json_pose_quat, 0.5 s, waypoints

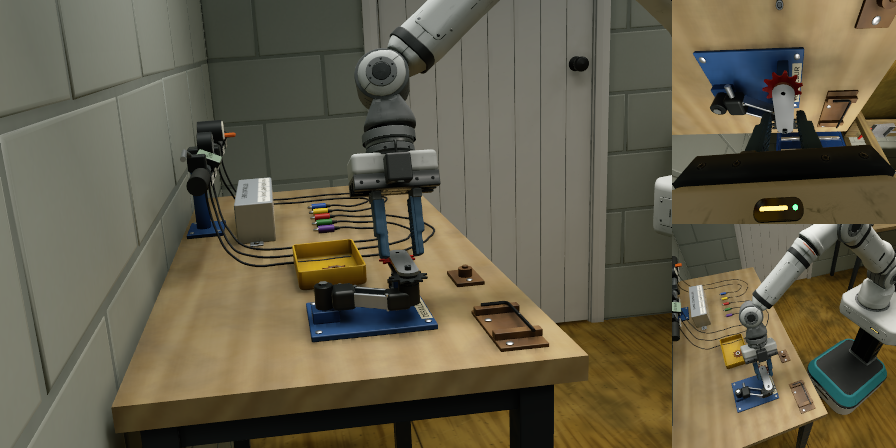R 709 31 89, 13 40 -91, -97 24 -3, 33. Camera 1099 828 352, -35 -91 -25, -93 37 -7
{"arm": {"position": [0.709, 0.031, 0.089], "rotation": [0.177, -0.606, 0.767, 0.118], "gripper": 0.033}}

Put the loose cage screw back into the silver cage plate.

{"arm": {"position": [0.689, -0.041, 0.083], "rotation": [0.075, -0.829, 0.555, 0.004], "gripper": 0.016}}
